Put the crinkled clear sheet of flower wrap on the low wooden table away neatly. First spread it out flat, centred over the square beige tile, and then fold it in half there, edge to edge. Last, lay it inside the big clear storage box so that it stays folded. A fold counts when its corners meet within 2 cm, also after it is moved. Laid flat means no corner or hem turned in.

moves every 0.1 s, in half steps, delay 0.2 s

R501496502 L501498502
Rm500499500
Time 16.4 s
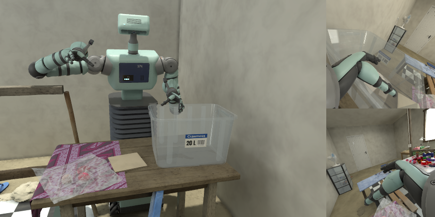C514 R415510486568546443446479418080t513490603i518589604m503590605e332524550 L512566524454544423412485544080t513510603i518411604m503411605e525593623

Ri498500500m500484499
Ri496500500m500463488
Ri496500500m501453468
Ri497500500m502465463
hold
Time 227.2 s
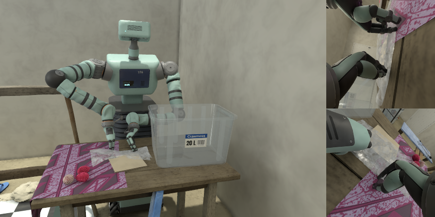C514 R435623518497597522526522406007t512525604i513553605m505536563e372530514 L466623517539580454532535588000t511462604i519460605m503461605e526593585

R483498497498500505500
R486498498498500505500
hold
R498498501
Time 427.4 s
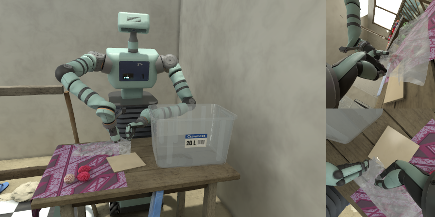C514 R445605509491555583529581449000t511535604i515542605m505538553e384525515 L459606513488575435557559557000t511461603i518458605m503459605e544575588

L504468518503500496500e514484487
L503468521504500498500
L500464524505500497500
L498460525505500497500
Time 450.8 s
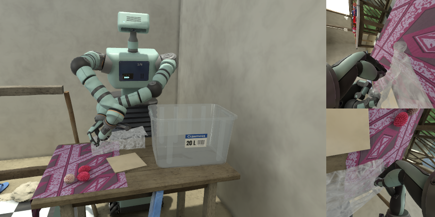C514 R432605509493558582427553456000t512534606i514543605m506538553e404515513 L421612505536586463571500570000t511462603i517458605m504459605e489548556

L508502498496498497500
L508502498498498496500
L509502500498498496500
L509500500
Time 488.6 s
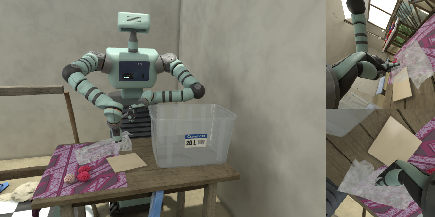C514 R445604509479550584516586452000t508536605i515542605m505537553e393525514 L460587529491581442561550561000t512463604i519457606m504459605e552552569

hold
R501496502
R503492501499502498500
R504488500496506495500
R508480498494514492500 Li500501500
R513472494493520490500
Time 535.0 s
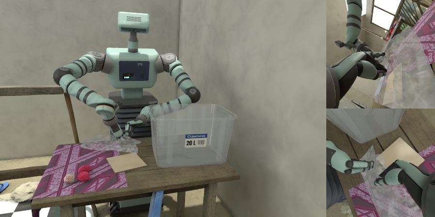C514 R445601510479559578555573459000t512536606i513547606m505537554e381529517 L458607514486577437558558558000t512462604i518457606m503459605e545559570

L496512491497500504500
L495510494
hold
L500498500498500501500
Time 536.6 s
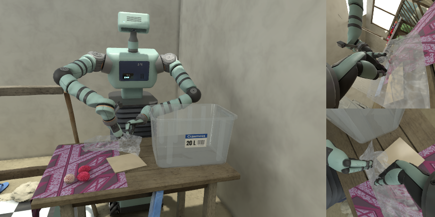C514 R445601510479559578555573459000t512536606i513547606m505537553e381529516 L458603516487578439559556559000t512462604i518457606m503459605e547557569

L494456525505498496500
L492452526506498493500e500482487
L490448531506498493500e497482484
L491448537506498493500e494490487
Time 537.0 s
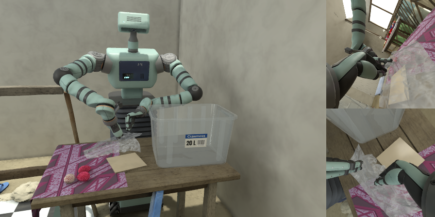C514 R445601510479559578555573459000t512536606i513547606m505537553e381529516 L458595521490580441560552561000t512462604i518457606m503459605e548555568

L491454546506498495500t501499500i499504499m500500499e491502495
L492460548506496495500t501500500e489510501
L492470539t501500500i500503499e487512501
L495482527501498497500
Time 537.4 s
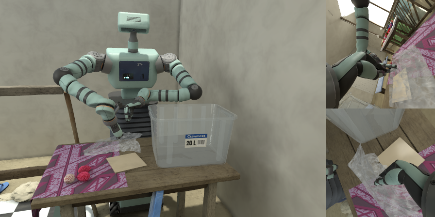C514 R445601509479559578555573459000t512536606i513547606m505537553e381529516 L456584531496584446561545565000t512463604i518457606m503458605e546554566

L500492513t501499499
Li500501499
hold
Lt501498499i500502499
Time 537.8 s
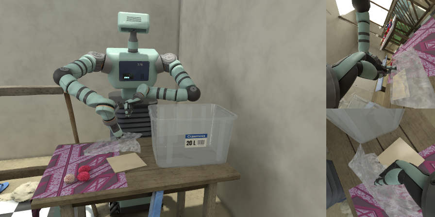C514 R445601510479559578555573459000t512536606i513547606m505537553e381529516 L455582534497584446561544566000t512464604i518458605m503459605e545555566

hold
Lt500497499
R497500504499502503500 Lt500498499
R494506505499506507500 Li501500500
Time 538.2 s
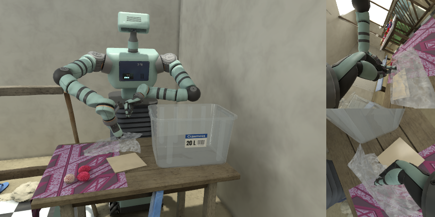C514 R445601510479559578555573459000t512536606i513547606m505537553e381529516 L455582534497584446561544566000t511464604i518459605m503459605e545555566

R488516508497510512500e505496497
R484524512495514518500 L499496503
R482528513496516520500
R483528510498514519500
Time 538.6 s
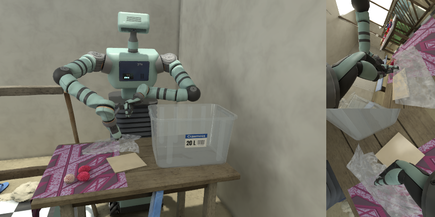C514 R442605511480558579545577454000t512536606i513547606m505537553e381528516 L455582534497584446561544566000t511464603i519459605m503459605e545556566

R485528509498510514500
R490526507496508511500
R492526506498506510500
R494526505499506507500 Li500499500
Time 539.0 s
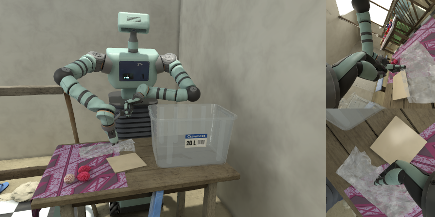C514 R439611512480558579531580450000t512536606i513547606m505537553e382529516 L455582534497584446561544566000t512464603i519459605m503459605e545556566

R494524505498506505500
R495518504498504505500t501512496
R497508504t501507498i502491497m500500501
Rt500495500i500501499m500500503 Lt500499499
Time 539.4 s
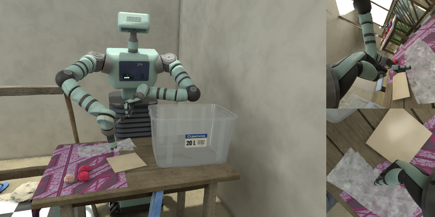C514 R438617513481557580526581448000t512536606i513547606m505537553e383532517 L455582534497584446561544566000t512464603i519459605m503459605e545556566

Rt500490499i499508500m500499507
Rt500488499i499509499m500499507 Lm500501500
hold
Rt500496499i499503499
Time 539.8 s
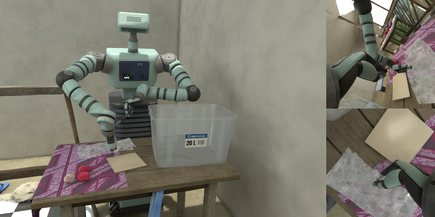C514 R438618513480557580525582448001t513530605i513550606m505537558e383532517 L455582534497584446561544566000t512464603i519459605m503459605e545556566

Rm500500501
Rm500500501
hold
R500498500
R504496494
R508496485
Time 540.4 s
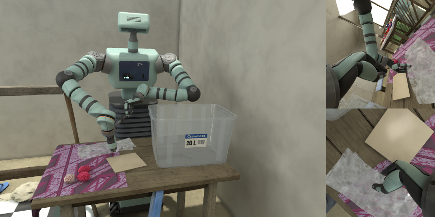C514 R438618513480557580525582448008t513524604i513554605m505536562e383532517 L455582534497584446561544566000t512464603i519459605m503459605e545556566

R510496475
R511494471
R510494475
R509494481
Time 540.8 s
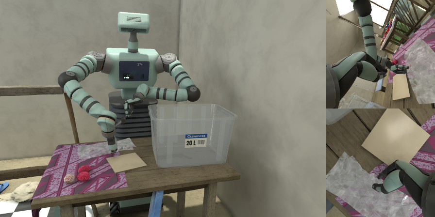C514 R440617508480557580525582448008t513524604i513554605m505536562e387533516 L455582534497584446561544566000t512464603i519459605m503459605e545556566

hold
R499496498
hold
hold
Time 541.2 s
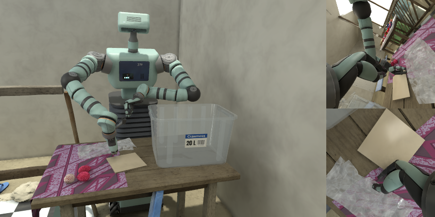C514 R441617505480557580525582448008t513524604i513554605m505536562e389534516 L455582534497584446561544566000t512464603i519459605m503459605e545556566

R507496506500502500500
R515494508499506498500
R526492512498508496500
R534492515499510494500
R538494520500510496500
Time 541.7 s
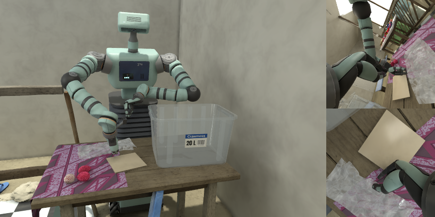C514 R443617506483557580524581447008t513524604i513554605m505536562e390534516 L455582534497584446561544566000t512464603i519459605m503459605e545556566

R537496522501506497500
R535500523501504497500
R533502524
R525502521
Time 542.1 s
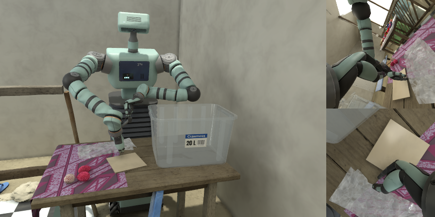C514 R452616510489558581524581446008t513524604i513554605m505536562e393535516 L455582534497584446561544566000t512464603i519459605m503459605e545556566

R518500514
hold
R502498504
hold
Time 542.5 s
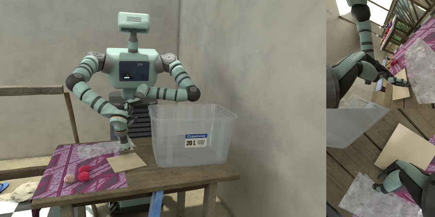C514 R457617513490557581524581446008t513524604i513554605m505536562e396536516 L455582534497584446561544566000t512464603i519459605m503459605e545556566

hold
R497500508
R496502515
R496500520
R495498522e497494499
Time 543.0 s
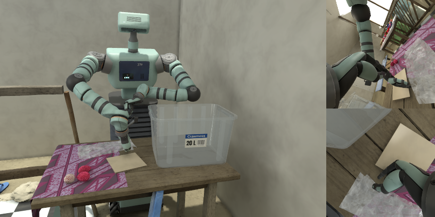C514 R456618514490557581524581446008t513524604i513554605m505536562e395536516 L455582534497584446561544566000t512464603i519459605m503459605e545556566

R494498525
R493498523
R494498520
R495496518
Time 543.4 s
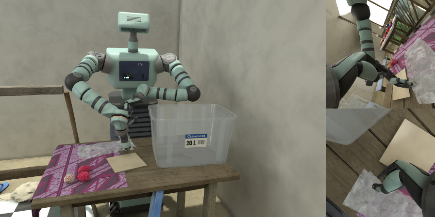C514 R456618518490558581524581446008t513524604i513554605m505536562e394535516 L455582534497584446561544566000t512464603i519459605m503459605e545555566

hold
hold
Rt500502500i500499500
Rt500504500i500497500
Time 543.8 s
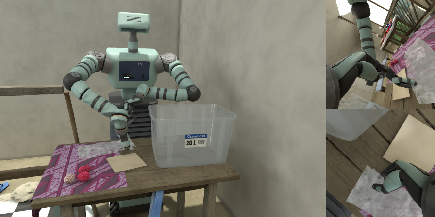C514 R455618522490558581524581446008t513524604i513554605m505536562e392534516 L455582534497584446561544566000t512464603i519459605m503459605e545555566

hold
Rt500504500i500496500
Rt500503500i500496500
Rt500503500
Rt500503500i501496500 Lt499498500
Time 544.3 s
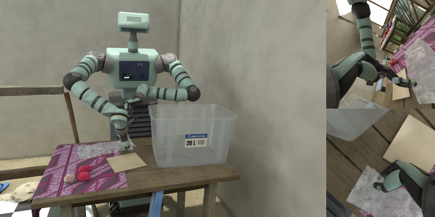C514 R455618522490557581524581446002t513529604i513551605m505536562e392534516 L455582534497584446561544566000t512464603i519459605m503459605e545555566

Rt500503500i501496500 Li499500500
Rt500503500i501496500
Rt500504500i500496500
Ri500496500
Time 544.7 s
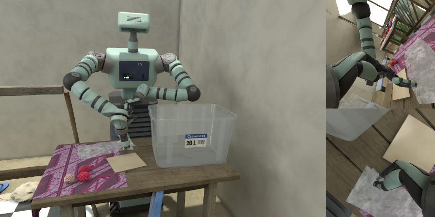C514 R455618522490557581524581446000t513532604i514547605m505536562e392534516 L455582534497584446561544566000t511464603i519458606m503459605e545555566

Rt500504500i500496499
Rt500505500i501494499 Li500502499
Rt500506499i501494498
Rt500506499i500497499
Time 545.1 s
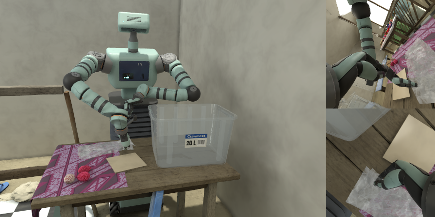C514 R455618522490557581524581446000t513533605i514545606m505536562e392534516 L455582534497584446561544566000t511464603i519458606m503459605e545555566

Rt500507498i501493498m500500499 Lt500498499
Rt501511496i502489496m500500497 L501498502i500499500
R498488501 L504500503499502503500t500498499
R497476499497498499500t501511496i502489496m500500497 L506500504494502505500
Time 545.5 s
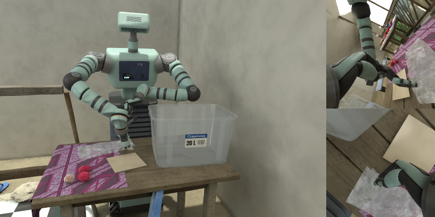C514 R455618522490557581524581446000t512535605i514545606m505536562e392534516 L455582534497584446561544566000t511464603i519460605m503459605e545555566

R497466495497496499500m500500497 L511502506489502510500
R498460492 L517506508485502516500
R498454490500496500500m500500497 L518508509482502517500
R494452487497494499500 L518508509483504517500
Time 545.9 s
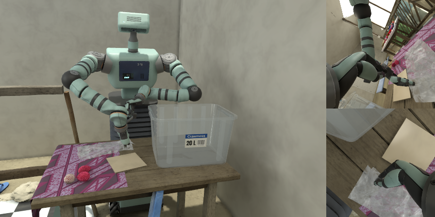C514 R454613521489559580525580445000t513535605i514544606m505536558e390530515 L457583534492581441559551562000t511464603i519460605m503459605e550556570

R493452486497494499500m500500497 L514506507488504512500
R492452484499496498500 L506504504492502506500i501499500e511494506
R496460486499496498500 L502500504t499499499
R496472491m500501499
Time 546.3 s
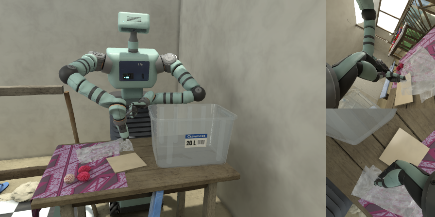C514 R453603517487560579528579445000t513535605i514544606m505537555e387523514 L460585536482573434555564555000t511464603i519460605m503459605e554557575

R498484496500498500500m500501499 Li500498500
hold
hold
R499498503
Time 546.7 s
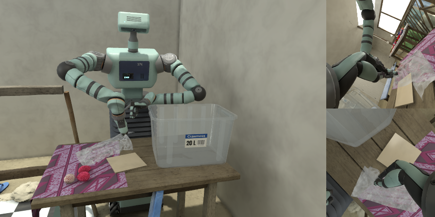C514 R452599515486560579529578445000t513535605i514544606m505537553e387521514 L460585536482572433554564554000t511465603i519460605m503459605e555556575

hold
hold
hold
R498498501
